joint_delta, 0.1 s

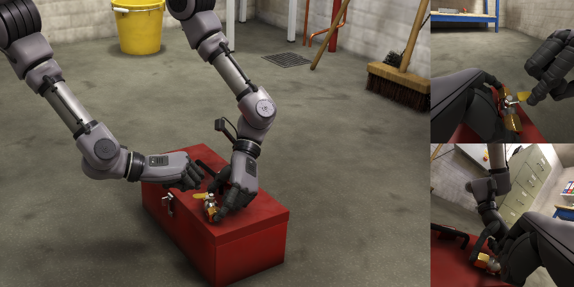R joints -16 -8 62 106 -43 -129, 269 28 219, 37 48 -80, 65 48 59, 0, tips 21 44 81, 20 47 125, 5 43 74, -11 40 66, -27 37 59. L joints 9 -4 40 59 -53 -60, 306 50 170, -39 -48 -79, -82 58 5, 54, tips 15 2 124, 25 -92 126, 5 -43 75, -11 -40 66, -27 -38 59. Torso joints 259. Base. Camera 890 -777 838, -52 73 -45, 81 58 1

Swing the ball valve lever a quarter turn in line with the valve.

R511503474518495479500t500500500i500501500m500500499r500500500l500500501 L500500501500500501483t501475500i498521500m500500497r500500497l500500498 B500500500
